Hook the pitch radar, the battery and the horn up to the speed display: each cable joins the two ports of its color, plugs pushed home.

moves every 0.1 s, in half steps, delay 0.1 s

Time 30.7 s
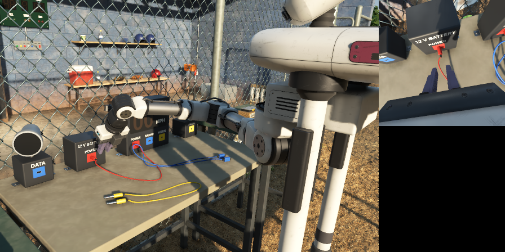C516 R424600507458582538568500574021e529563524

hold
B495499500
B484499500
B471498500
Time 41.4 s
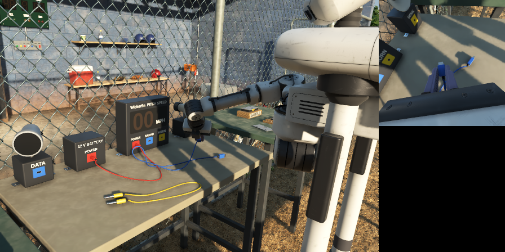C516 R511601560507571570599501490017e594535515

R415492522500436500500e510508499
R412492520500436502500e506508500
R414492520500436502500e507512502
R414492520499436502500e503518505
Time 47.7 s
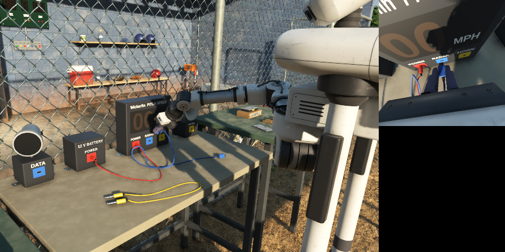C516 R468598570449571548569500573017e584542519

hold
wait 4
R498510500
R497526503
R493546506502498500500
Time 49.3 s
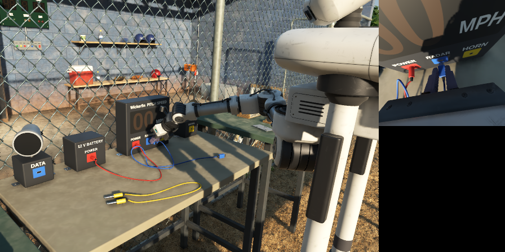C516 R463612573449571548568499573017e578551521

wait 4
R497498503500500502500
R495498505503500503500
R493500506
R492500508
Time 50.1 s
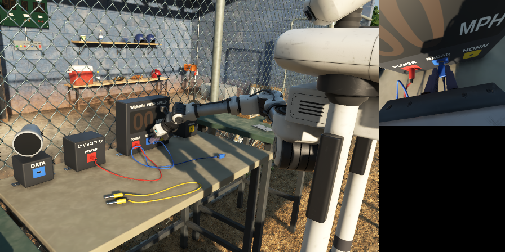C516 R463612574448570549568499573017e578551522

R490500509
R490500509
R488500511
R485500514500500502500
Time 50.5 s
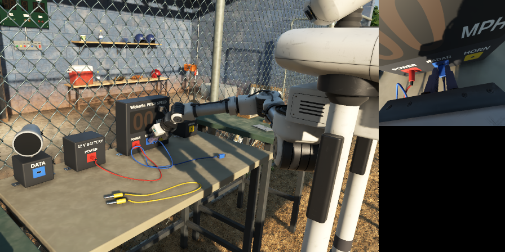C516 R461612575448571548568499573017e576552522

R486500516498500507500
R487500516496500509500
R489500513504500501500e485494500
R488498511515502492500e473482499
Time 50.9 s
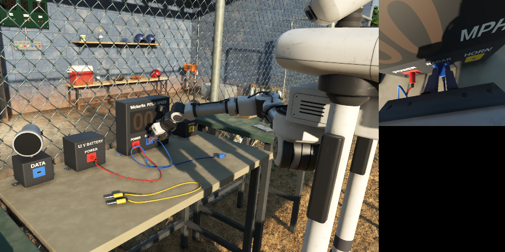C516 R460612576446571546567503574017e576553522

R488500511511502495500e484496500
R489498513501500506500e495512503
R489498513498500507500e496508501
hold
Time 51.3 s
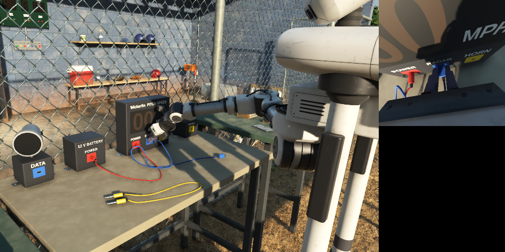C516 R460612576448571548567499574017e575551522

hold
hold
R485500514
R484500517
R482500517
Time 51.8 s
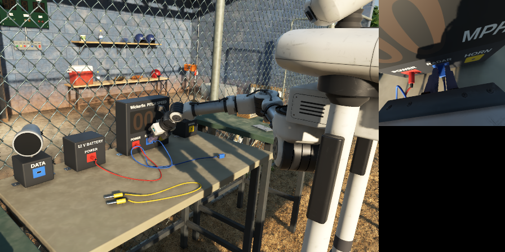C516 R460612576448571547567500574017e575551522

hold
hold
R488500511
R495500505
R499500502
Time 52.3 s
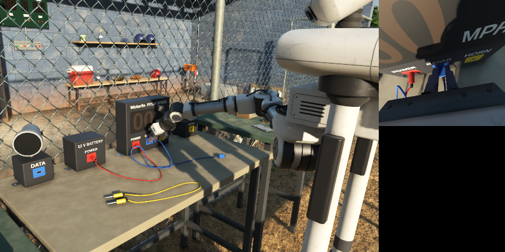C516 R460612576449571547568500574017e575551522

R502500500
hold
hold
hold
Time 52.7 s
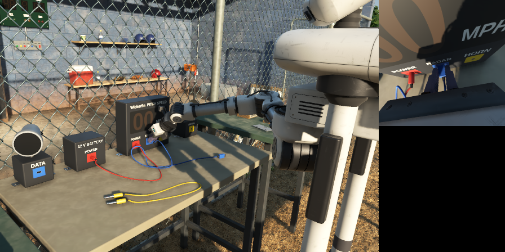C516 R460612576447570549568500573017e576552522

hold
R501500498500500500510
R501500498500500500509
hold
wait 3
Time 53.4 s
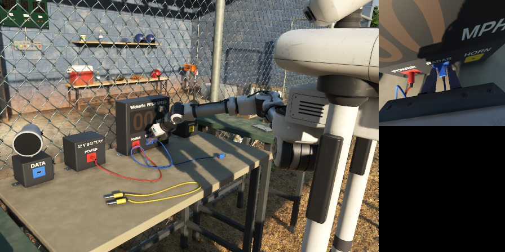C516 R461612576447570549568500573026e576552522

R503494497
R510484491
R524470481500502500500
R538454472500506498500e537458491
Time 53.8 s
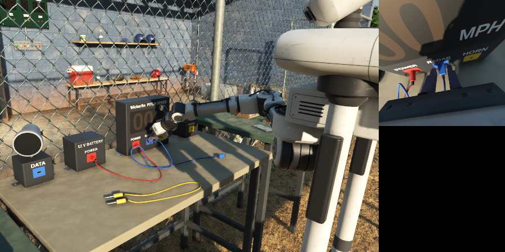C516 R462609574447570549568500573026e577551522

R557454471497520497500e538448486
R575468477492540494500e531452486
R583484485487554491483e515460488
R580494492485560491500e502468491
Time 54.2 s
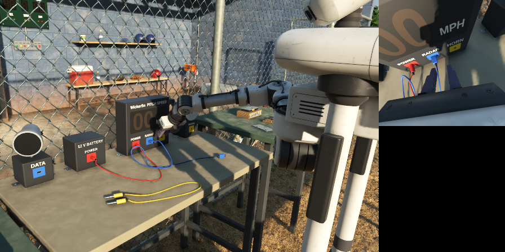C516 R476601569460573556582500558026e585542519

R580502496486562493500e498474492
R580504496484562496500e497480495
R581504496484562496500e503492497
R581504496483560498500e509518504
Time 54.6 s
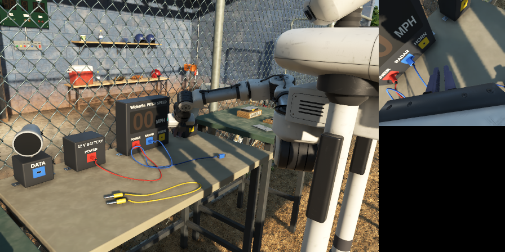C516 R493601568489580558599501517007e586536517

R581506494484560500500e514524505
R579506494484562502500e515510500
R579504492484562502500
R580506492484560504500
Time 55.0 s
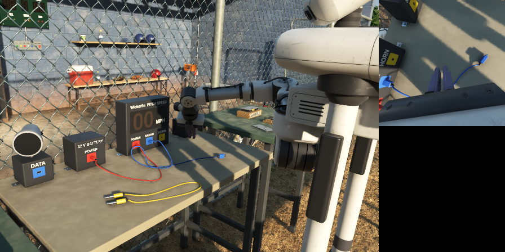C516 R510602566513587548596501472007e589539518

R580508492485560506500
R580508492487560507500e535506493
R578508490488560509500e541504490
R580512490490558511500e549496483
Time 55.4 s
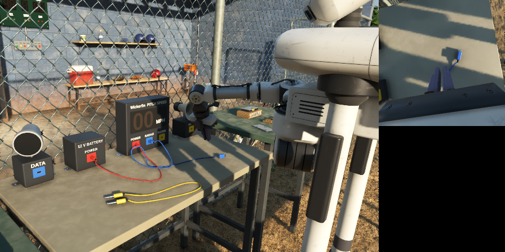C516 R527604564526592529574501433007e595540517

R574522491492548510500e547500484
R560532493494534508500e542510487
R542536494497520503500
R524530498
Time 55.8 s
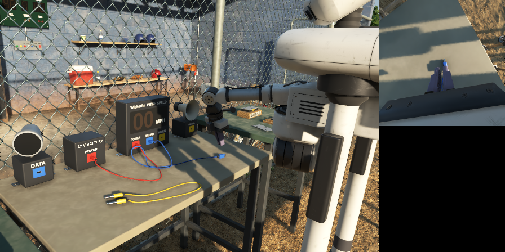C516 R542609562526595516549501413007e605541513

R510518499
hold
R502500500
hold
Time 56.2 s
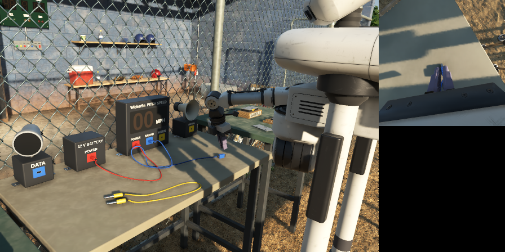C516 R544612562527595515548500412007e608543513

R500500500
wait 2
R498502500498500492500
R496504501497500480500
R494508501497498466500
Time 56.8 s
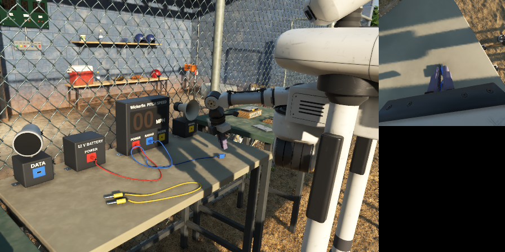C516 R544612562529595515548499412007e607543513

R490508502496496453500
R488510501497494447500e389492524
R488512501497492447500e382484515
R492514502497492457500e405494510
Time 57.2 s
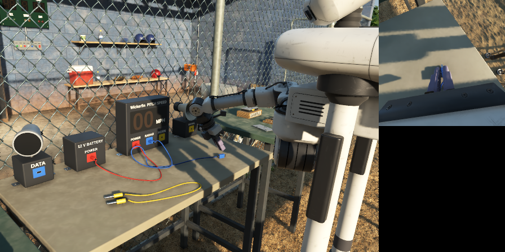C516 R542614562557581513547481414007e588542519

R494518501497494472500
R498520500498496486500
R500514500
R501508498
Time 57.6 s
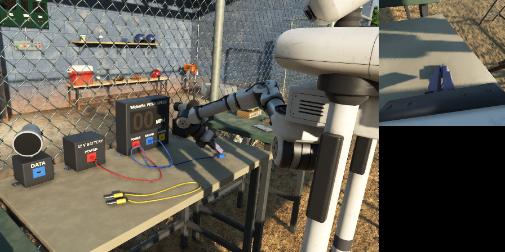C516 R541618563573566515545469416008e574543520

R504508493
R506506490
R507506488
R507508488
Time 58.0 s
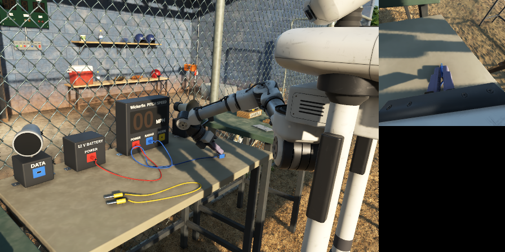C516 R542618562574566515545469416008e574543520

R507510488
R504512493
R501516498499500502510
hold
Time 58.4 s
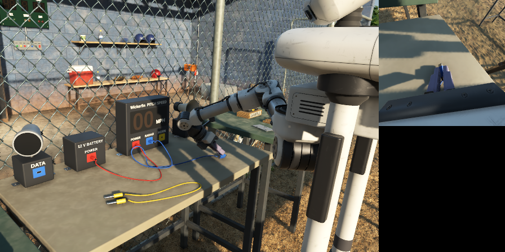C516 R543618560574566516545469416008e576543520

hold
hold
hold
hold
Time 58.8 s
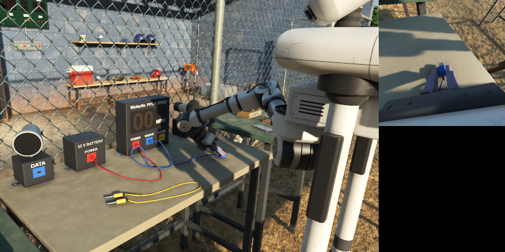C516 R542620560574566515545469416019e576543520

hold
hold
hold
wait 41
R502500500502500501500
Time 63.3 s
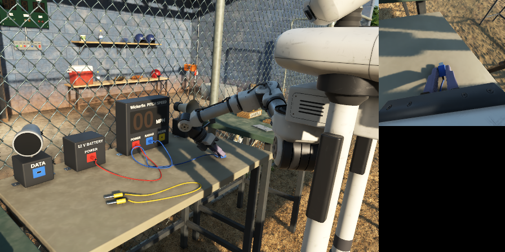C516 R543620560573567515545469416019e576543520

R501504498517500508500
R503508495531500517500e529478493
R502510493536500520500e535478491
R504508493534502518482
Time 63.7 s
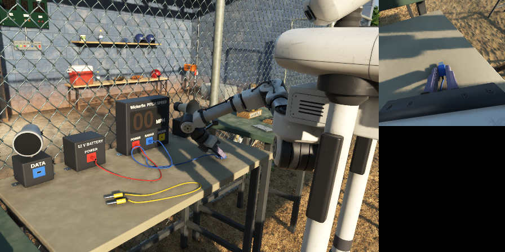C516 R543621559568569526547486413018e580541520

R501506496519500512500
R500502498
R500500500500500500500
hold
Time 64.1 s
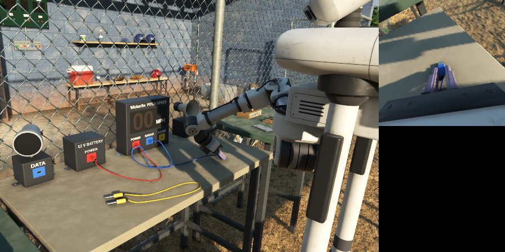C516 R543622558563570534548500412017e584539519

hold
R495486497500498500500
R490470494500494500500
R482448488500490500500
R473432482500488500500e496454484
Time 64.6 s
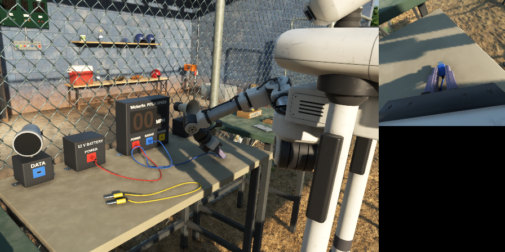C516 R542619558562570535549500413017e584538518

R461434460498480500500e496448483
R451446436497470503500e499454482
R447468412495464505500e500466485
R445486396494462508500e506504500
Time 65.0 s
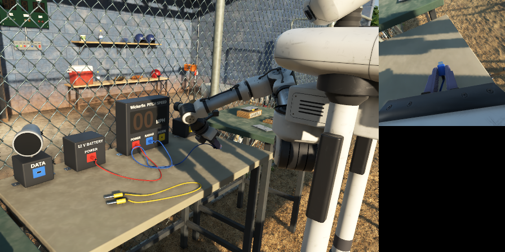C516 R534606549555571544562500422017e584528514

R441494391492460508500e500518508
R442496393489460507500e485510506
R439496392489460505500e468500504
R436496393491460504500e454500506
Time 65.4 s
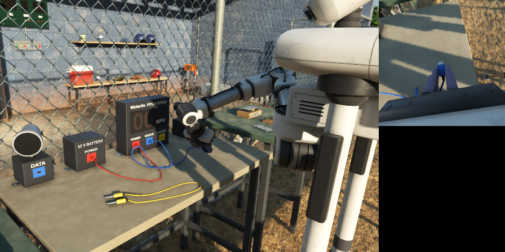C516 R522603527536576553582500443017e583528515

R427496399493458504500e437500504
R419496407492458502500e424502503
R408496416494458501500e413504497
R398496425496458501500e405506493
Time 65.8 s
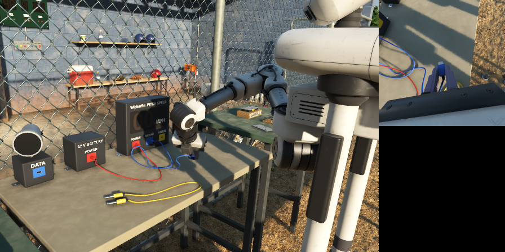C516 R506602505517580557596500471017e570528515

R391496435498460500500e404506487
R384496443500462500500e404504481
R381496454502462501500e412508477
R379494461502462501500e419510475
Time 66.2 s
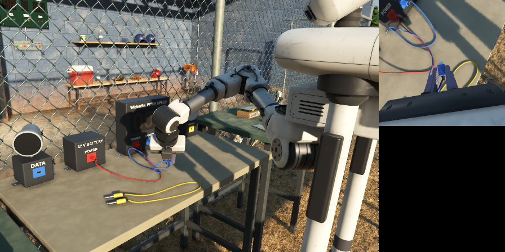C516 R483601490500581559600500501017e549529512

R377494469505464503500e425510472
R374496476507466502500e428510469
R372496485507466502500e434512469
R371496489507468504500e441532478
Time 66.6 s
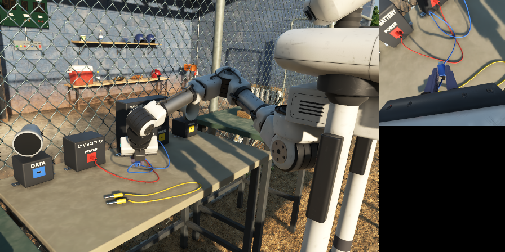C516 R453600482482579559595499530017e528532504

R372496491508468506500e443544479
R372496493508468506500
R372496493508468506500
R372496493508470506500
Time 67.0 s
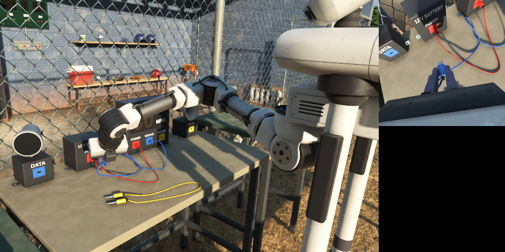C516 R429599481468575557587500549017e519538500

R372496493506470507500e451520461
R374496493506470507500e454516458
R385494488506474507500
R403496483503482505500
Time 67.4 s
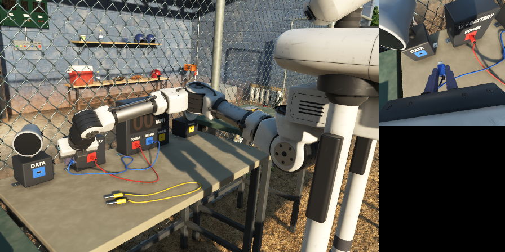C516 R402599478453571552574500567017e507543491

R430498485503490503500
R458498488
R481498497
hold
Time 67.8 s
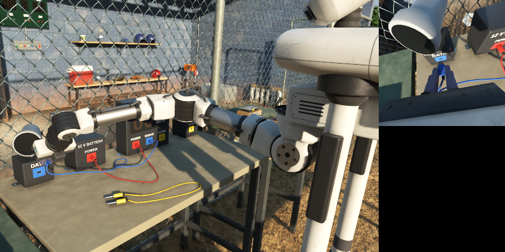C516 R386598475447569550568499573017e499548482

hold
hold
hold
hold
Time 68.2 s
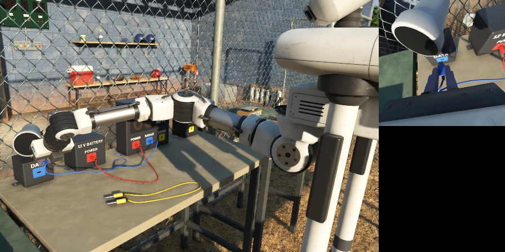C516 R385598475447569549568500573017e499548482

hold
R499512502
R495526505498500499500e498510499
R492548508e495520497
R488558511498498499500e491532496
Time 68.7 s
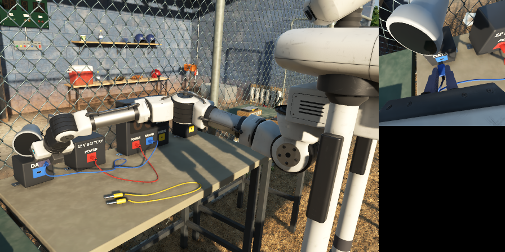C516 R385601475447569549568500573017e498549482

R485554514500498498500e490532492
R482536517e491524490
R485518514e494512491
R492506510e497506497
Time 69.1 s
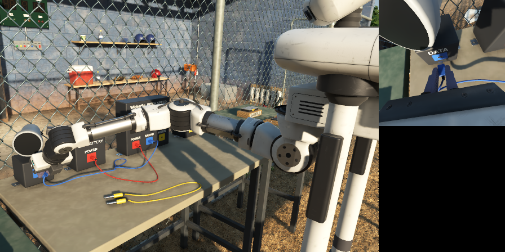C516 R381612479448570548568499574017e496556480

R497500503
R498500500
hold
hold
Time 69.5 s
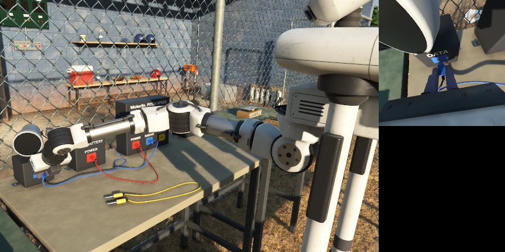C516 R380612480448570548567500574017e496556479

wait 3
R499498502500500498500
R497498503
R495498505
R491500506
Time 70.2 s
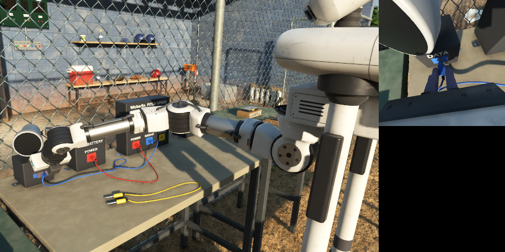C516 R380612480448571548567499574017e496556479

R490500509
R490500509
R489500513
R486500516
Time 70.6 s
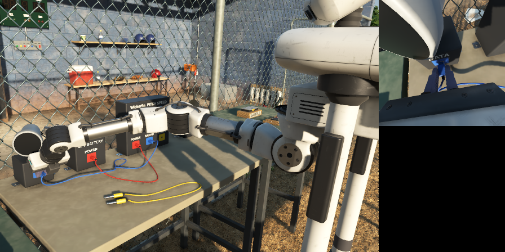C516 R379612481449572548567499574017e495557477

R485500514496500507500
R483500515494500510500
R483500515504498501500
R485500514515498494500
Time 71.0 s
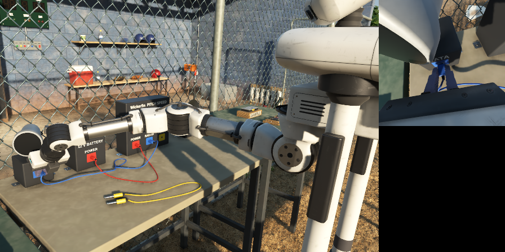C516 R378612482449573546568502573017e494558477

R485500514510500499500
R488500511500498506500
R488500511498498507500
hold
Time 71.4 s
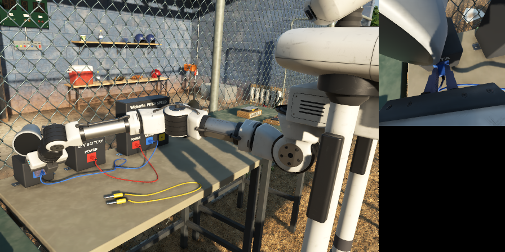C516 R378612482451572548568498573017e494558476

hold
hold
R486500512
R483500515
hold
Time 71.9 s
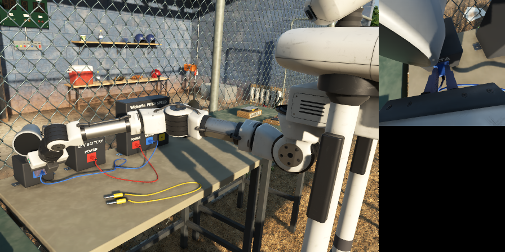C516 R378612482450573547568498574017e494559476

R484500517
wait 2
R490500509
R495500505e506494507
R500500500e503488505
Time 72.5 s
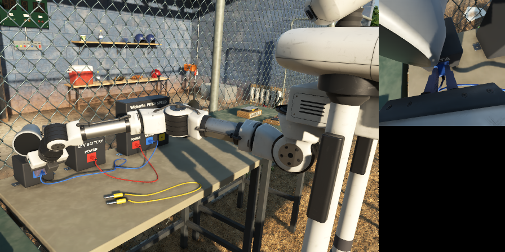C516 R378612482450572547568499574017e494558476

R502500500e503494505
R501500498
hold
hold
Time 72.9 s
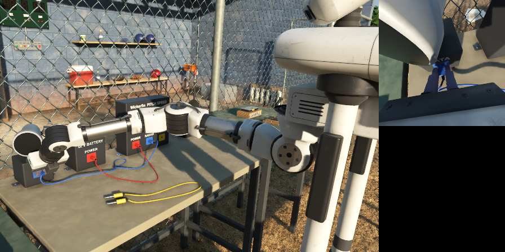C516 R378612482449571548568499574017e494557477

R501500498500500500510
R501500498500500500509
hold
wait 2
R502498500
